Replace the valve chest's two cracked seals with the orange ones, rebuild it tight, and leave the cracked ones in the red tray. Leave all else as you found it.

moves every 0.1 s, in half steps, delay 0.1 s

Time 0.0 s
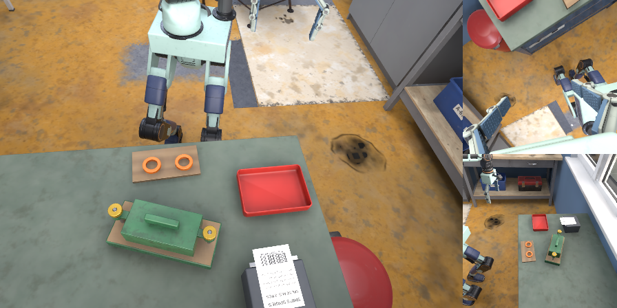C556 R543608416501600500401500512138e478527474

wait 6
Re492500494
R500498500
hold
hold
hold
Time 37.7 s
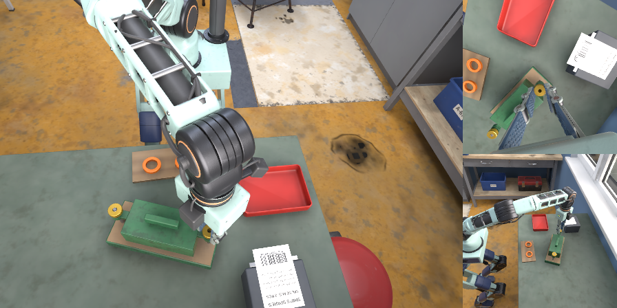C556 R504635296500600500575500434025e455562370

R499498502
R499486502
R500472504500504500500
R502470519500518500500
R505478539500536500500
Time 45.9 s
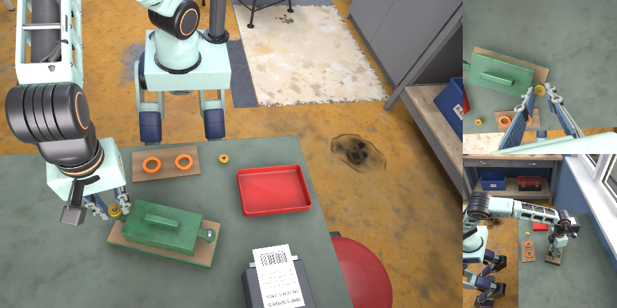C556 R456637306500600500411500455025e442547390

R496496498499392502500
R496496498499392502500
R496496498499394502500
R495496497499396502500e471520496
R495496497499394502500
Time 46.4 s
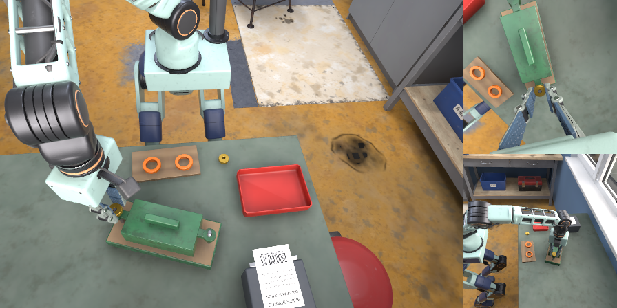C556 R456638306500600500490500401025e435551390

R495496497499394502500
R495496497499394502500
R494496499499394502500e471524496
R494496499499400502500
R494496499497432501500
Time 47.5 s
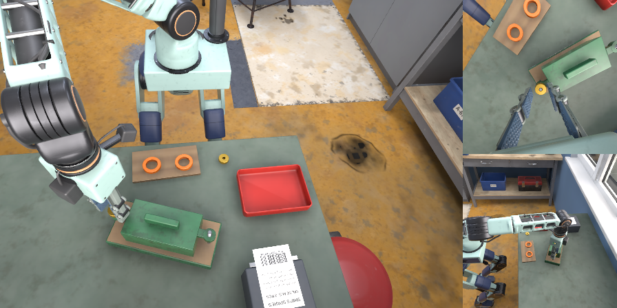C556 R455637306500600500591500458038e424559388

R500502500500546500500
R500500500501592498500
R503498499501608498500e525480504
R500500500500610500500
R500502500500612500500
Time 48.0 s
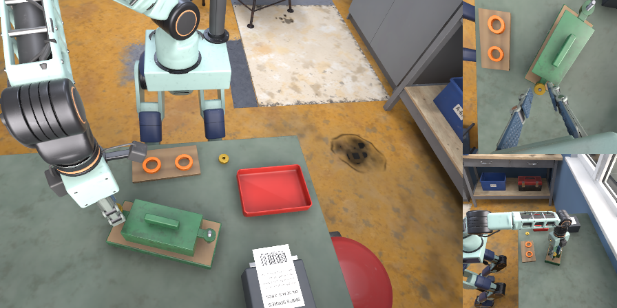C556 R455637306500600500547500412038e428556389

R503500499500612500500
R501500498500612500500e526482502
R500500500500610500500
R502500501500610500500
R502500501500610500500
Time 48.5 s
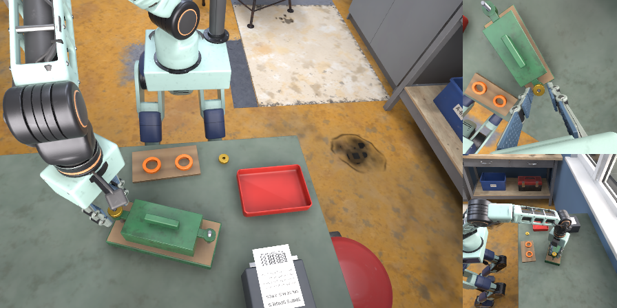C556 R455637306499600500447500415038e436550390

R500500500500612500500
R500500500498610499500e523490503
R500500500498610499500
R499500502500612500500
R502500501500612500500
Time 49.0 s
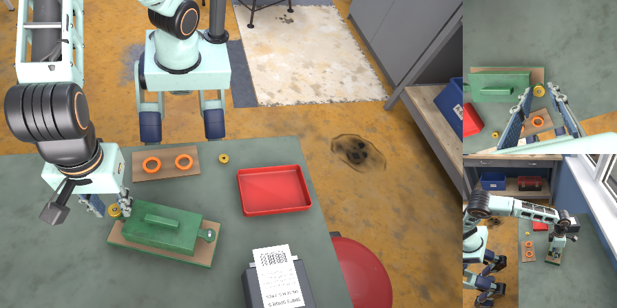C556 R455637306499600500400499504038e444546390

R503500499500610500500
R500500500500610500500e519494498
R500500500500610500500
R500500500498610499500
R500500500498612499500
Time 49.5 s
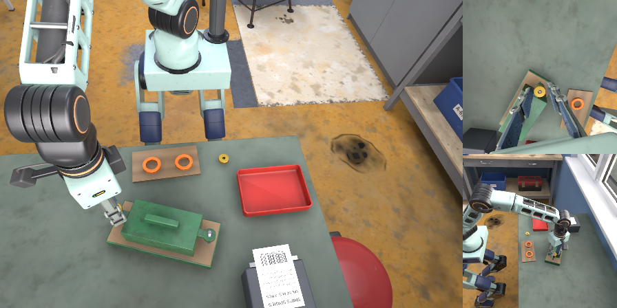C556 R455637306500600500453500588038e451544390

R500500500500612500500
R500500500500610500500
R500500500500610500500e518496500
R500500500500612500500
R500502500500612500500
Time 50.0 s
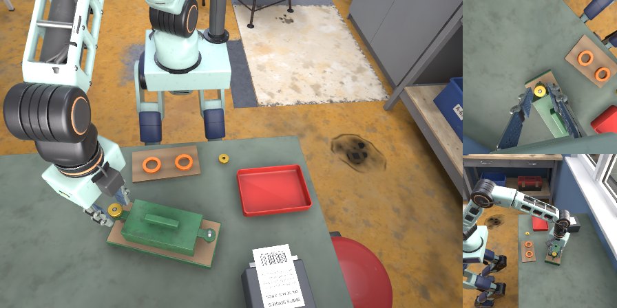C556 R455637306500600500553500585038e458543390

R502500501499604502500
R500500500499570502500
R500500500500534500462
R500502500500512500500
hold
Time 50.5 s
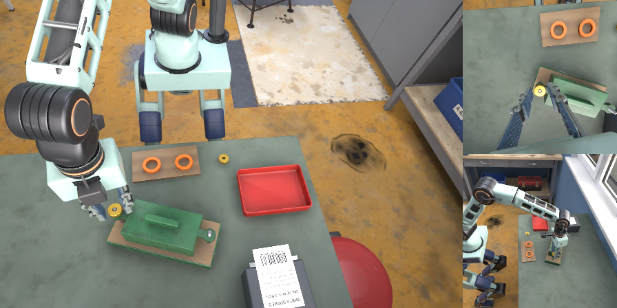C556 R455637306500600500594500535034e462542389

R500500500500500500500
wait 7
R497498501
hold
hold
R497498501500454500500e484502501
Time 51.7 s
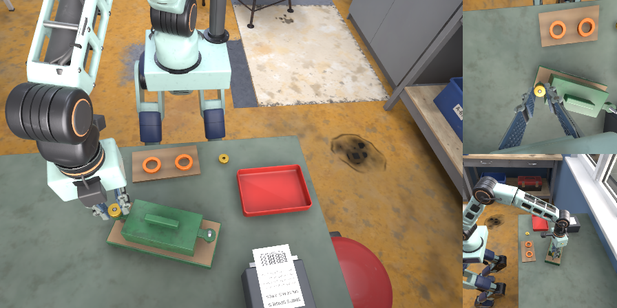C556 R456637306500600500594500534025e462542389

R497498501500408500500
R497498501502388501500
R497498501502390501500
R496498500500388500500
R496496500500388500500e472504502
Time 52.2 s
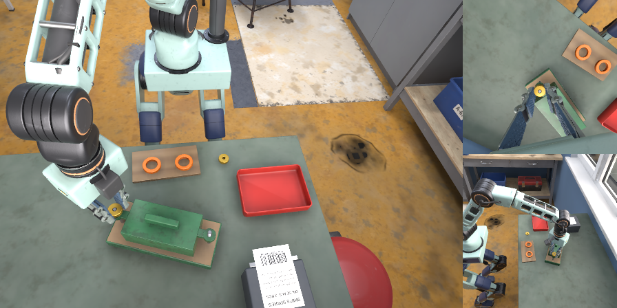C556 R456637306500600500545500589025e458543390

R496496498502388501500
R496496498502390501500
R496496498500390500500
R496496498500388500500e470508501
R495496497500388500500
